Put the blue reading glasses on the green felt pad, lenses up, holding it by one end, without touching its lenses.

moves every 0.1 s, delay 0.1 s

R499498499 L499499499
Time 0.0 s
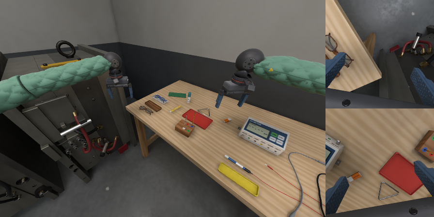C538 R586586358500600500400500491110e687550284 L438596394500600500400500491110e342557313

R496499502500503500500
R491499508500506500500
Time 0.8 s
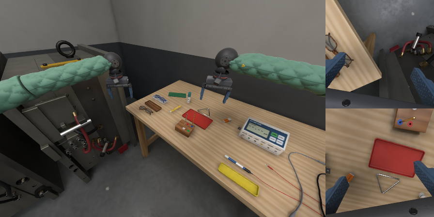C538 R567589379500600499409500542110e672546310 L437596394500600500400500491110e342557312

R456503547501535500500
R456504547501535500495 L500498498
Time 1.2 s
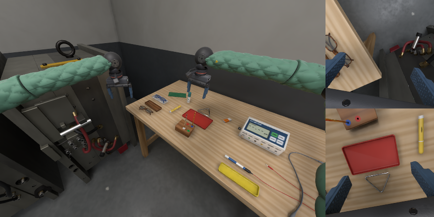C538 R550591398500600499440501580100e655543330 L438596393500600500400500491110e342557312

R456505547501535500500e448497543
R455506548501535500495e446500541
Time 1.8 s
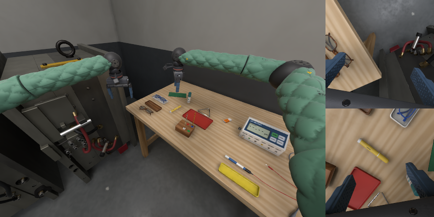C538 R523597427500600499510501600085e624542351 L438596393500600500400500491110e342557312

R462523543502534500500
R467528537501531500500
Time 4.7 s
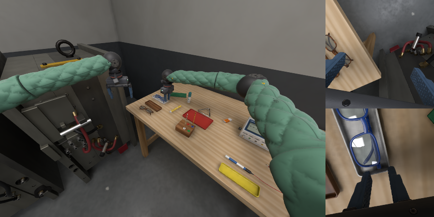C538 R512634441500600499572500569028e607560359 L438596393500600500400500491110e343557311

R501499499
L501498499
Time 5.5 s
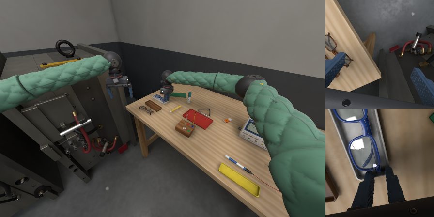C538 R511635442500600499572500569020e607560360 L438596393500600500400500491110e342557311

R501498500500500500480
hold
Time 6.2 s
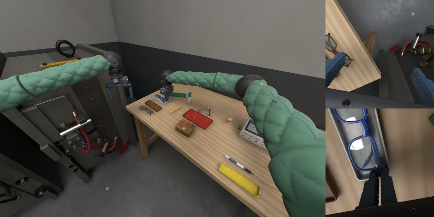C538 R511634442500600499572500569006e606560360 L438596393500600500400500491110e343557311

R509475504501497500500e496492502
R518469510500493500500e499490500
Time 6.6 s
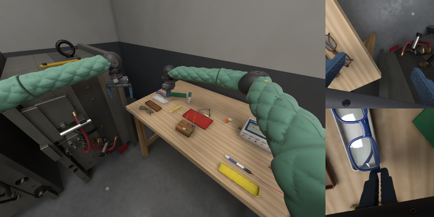C538 R518624447500600500565500576006e609555359 L438596393500600500400500491110e343557312

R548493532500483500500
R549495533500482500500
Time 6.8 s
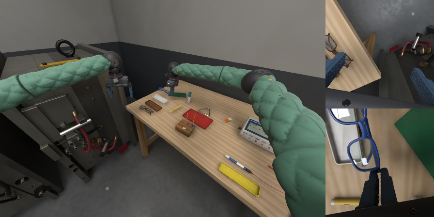C538 R528622454500600499555501583006e611554358 L438595393500600500400500491110e342556312

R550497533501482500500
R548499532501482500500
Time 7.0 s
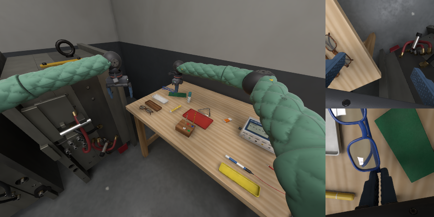C538 R538622461500600499544501590006e612555357 L438595393500600500400500491110e342556311

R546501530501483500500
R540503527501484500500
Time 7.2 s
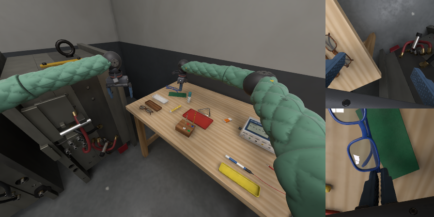C538 R547623467500600499532501595006e612556358 L438595393500600500400500491110e342556311

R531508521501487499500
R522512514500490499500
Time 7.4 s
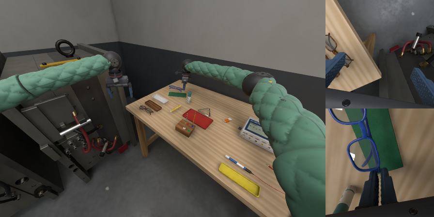C538 R554624472500600500523500597006e611557358 L438595393500600500400500491110e342556311

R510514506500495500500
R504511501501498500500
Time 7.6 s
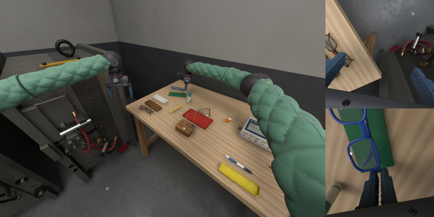C538 R557628474500600499519501598006e610559358 L438595393500600500400500491110e342556311

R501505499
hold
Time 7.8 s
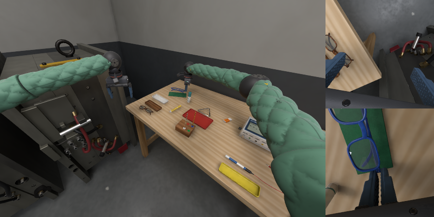C538 R557629474500600500518500598006e610560358 L438595393500600500400500491110e342556311

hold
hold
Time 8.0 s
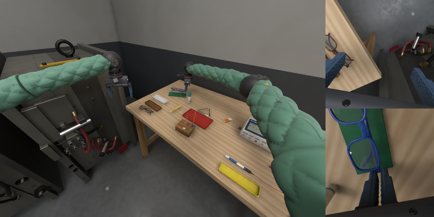C538 R557629474500600500518500598006e610560358 L438595393500600500400500491110e342556311

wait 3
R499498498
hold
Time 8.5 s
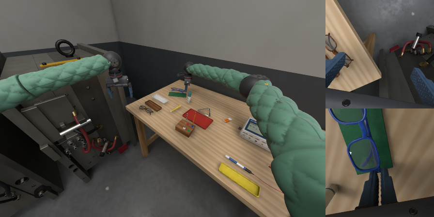C538 R557629474500600500518500598006e610560358 L438595393500600500400500491110e342556311

hold
hold
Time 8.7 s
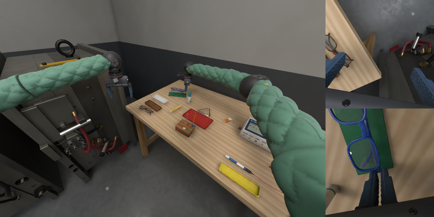C538 R557629474500600500518500598006e610560358 L438595393500600500400500491110e342556311

R500500499499500498500
R500502500499500495500
R500505500499499492500
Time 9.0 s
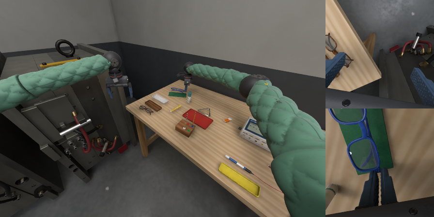C538 R557630474502600499518500598006e608560359 L438595393500600500400500491110e342556311

R500507500499499491500
R500507499499500494500
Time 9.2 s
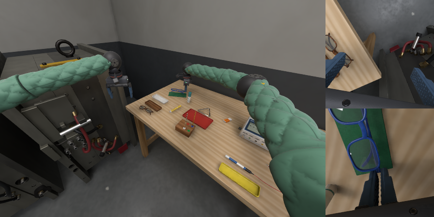C538 R557631475508600499517500598006e605560360 L438595393500600500400500491110e342556311

R500506499
R501504499
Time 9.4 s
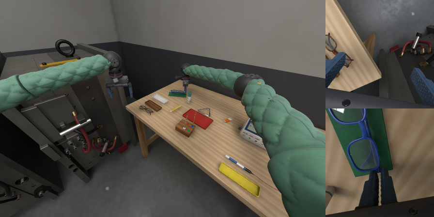C538 R557633475512599498518500598006e604560360 L438595393500600500400500491110e343556311

hold
L501498499
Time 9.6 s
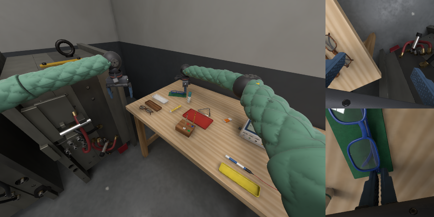C538 R557634475512599498518500598006e603561361 L438595393500600500400500491110e342556311

R500499498
hold
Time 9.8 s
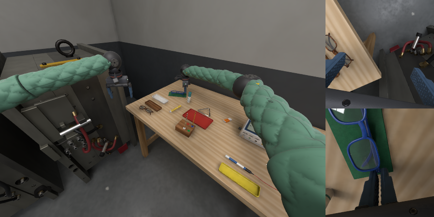C538 R557634475512599498518500598006e603561361 L438595393500600500400500491110e342556311

hold
hold
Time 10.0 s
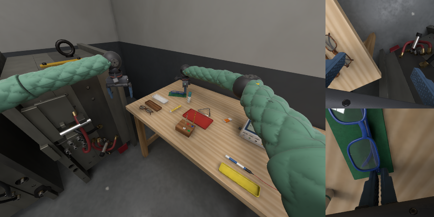C538 R557634475512599498518500598006e603561361 L438595393500600500400500491110e342556311

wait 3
R502498499
hold
hold
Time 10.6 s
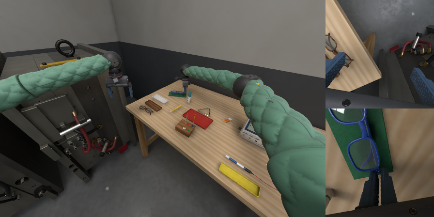C538 R557634475512599498518500598006e603561360 L438595393500600500400500491110e342556311

R500498498
R500498498500500500516
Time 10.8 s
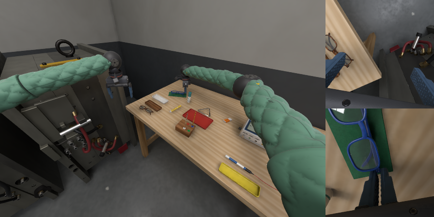C538 R557634475512599498518500598006e603561360 L438595393500600500400500491110e342556311

hold
hold
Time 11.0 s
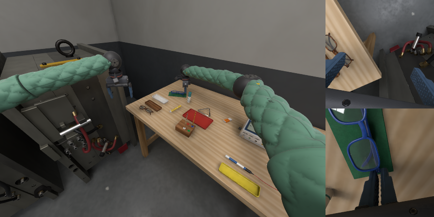C538 R557634475512599498518500598009e603561360 L438595393500600500400500491110e342556311

hold
hold
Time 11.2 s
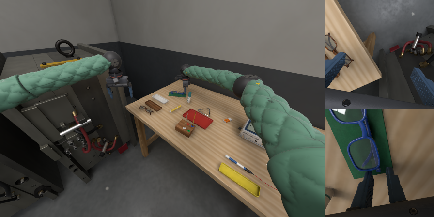C538 R557634475512599498518500598022e603561360 L438595393500600500400500491110e342556311

hold
R501497499
R502493498
R505487498500500500515
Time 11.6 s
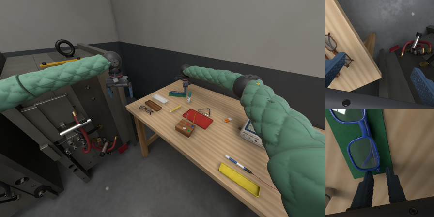C538 R557633475512599498518500598022e604560360 L438595393500600500400500491110e342556311

R507481497
R510474497500500500540
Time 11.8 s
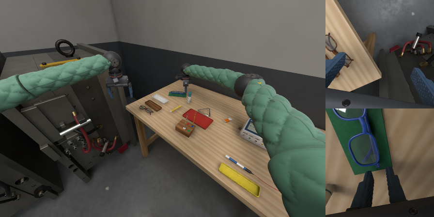C538 R559630474512599498518500598023e605558360 L438595393500600500400500491110e342556311

R512467497500500500540
R514460497500500500540
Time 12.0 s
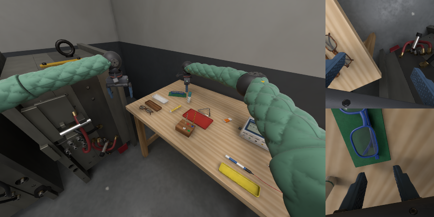C538 R561624474512599498518500598063e607556359 L438595393500600500400500491110e342556311

R513459496500500500532e496485501
R511465496500500500526e494487502
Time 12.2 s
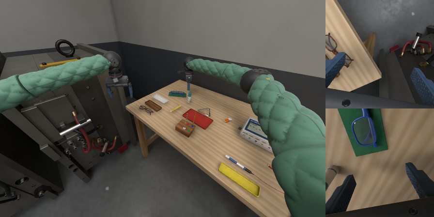C538 R563616474512599498518500598095e610551358 L438595393500600500400500491110e342556311

R508475497
R505487498
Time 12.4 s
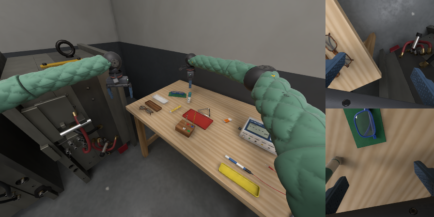C538 R565611473512599498518500598110e611549358 L438596393500600500400500491110e342557312

R502493499
hold
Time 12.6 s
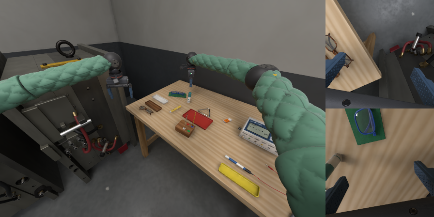C538 R566610473512599498518500598110e611548358 L438596393500600500400500491110e342557311

hold
L500498498
hold
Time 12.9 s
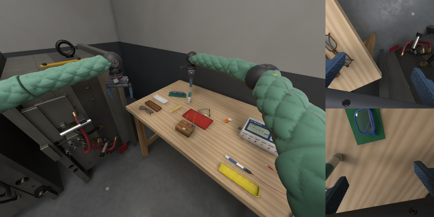C538 R566610473512599498518500598110e611548357 L438596393500600500400500491110e342557311

hold
hold
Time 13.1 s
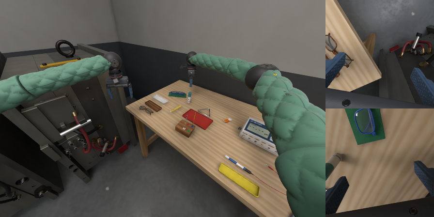C538 R566610473512599498518500598110e611548357 L438596393500600500400500491110e342557311

hold
hold
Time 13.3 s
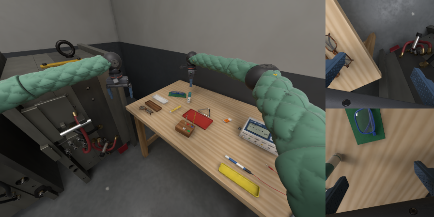C538 R566610473512599498518500598110e611548357 L438596393500600500400500491110e342557311

hold
hold
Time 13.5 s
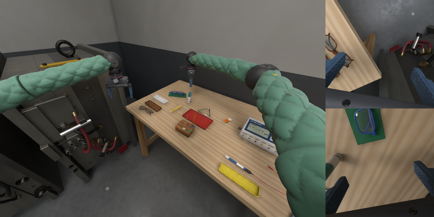C538 R565610473512599498518500598110e611548357 L438596393500600500400500491110e342557311

hold
hold
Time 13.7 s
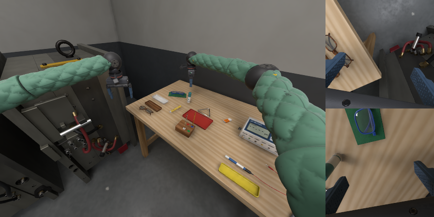C538 R565610473512599498518500598110e611548357 L438596393500600500400500491110e342557311

done
